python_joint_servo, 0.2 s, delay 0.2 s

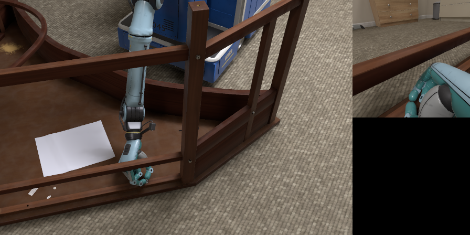R joints -16 103 30 22 -31 -27 69, 973 315 46, 5 61 -79, 100 -9 0, 0, tips 20 44 128, 22 66 130, 7 52 84, -12 48 75, -25 47 68. Camera 1666 823 1287, -60 -34 -72, -51 86 2
arm.servo_j([-0.284, 1.795, 0.516, 0.389, -0.539, -0.477, 1.201])
arm.gripper.move(0.000)
arm.move_thumb(0.020, 0.044, 0.128)
arm.move_index(0.022, 0.066, 0.130)
arm.move_middle(0.007, 0.052, 0.084)
arm.move_ring(-0.012, 0.048, 0.075)
arm.move_little(-0.025, 0.047, 0.068)

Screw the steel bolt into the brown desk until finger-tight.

arm.servo_j([-0.409, 1.735, 0.623, 0.376, 0.357, -0.492, 0.729])
arm.move_thumb(0.022, 0.056, 0.121)
arm.move_index(0.024, 0.054, 0.122)
arm.move_middle(0.008, 0.052, 0.078)
arm.move_ring(-0.012, 0.049, 0.070)
arm.move_little(-0.025, 0.048, 0.063)
